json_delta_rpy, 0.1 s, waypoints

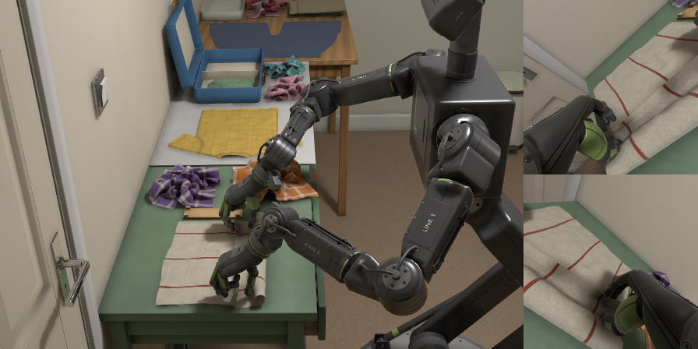R 533 -23 810, 0 0 -100, 100 6 0, 32, tips 15 24 124, 24 71 125, 7 72 125, -10 41 62, -21 40 56. L 529 239 805, 0 1 -100, -100 6 0, 34, tips 15 -23 124, 24 -72 125, 6 -72 125, -10 -41 63, -22 -39 57. Base. Camera 398 1498 1828, 4 -87 -50, -100 -3 -3

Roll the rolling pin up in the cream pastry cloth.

{"right": {"position": {"x": 2.8, "y": 0.6, "z": -0.6}, "rotation": {"roll": -0.3, "pitch": -0.3, "yaw": 0.0}, "grip": 0.40, "thumb": {"thumb_x": -0.2, "thumb_y": -4.9, "thumb_z": 0.2}, "index": {"index_x": 0.1, "index_y": 1.2, "index_z": 0.0}, "middle": {"middle_x": 0.0, "middle_y": 1.0, "middle_z": 0.0}, "ring": {"ring_x": 0.0, "ring_y": 0.4, "ring_z": 1.3}, "little": {"little_x": -0.2, "little_y": 0.4, "little_z": 1.2}}, "left": {"position": {"x": 3.0, "y": -0.1, "z": 0.2}, "rotation": {"roll": -0.7, "pitch": 0.1, "yaw": 0.0}, "grip": 0.45, "thumb": {"thumb_x": -1.5, "thumb_y": 9.1, "thumb_z": 0.2}, "index": {"index_x": 0.1, "index_y": -0.8, "index_z": 0.1}, "middle": {"middle_x": 0.0, "middle_y": -1.0, "middle_z": 0.0}, "ring": {"ring_x": -0.1, "ring_y": 0.0, "ring_z": 0.3}, "little": {"little_x": 0.3, "little_y": -0.1, "little_z": 0.2}}, "base": {"forward": -0.2, "left": 0.6, "turn_left": 0.0}}
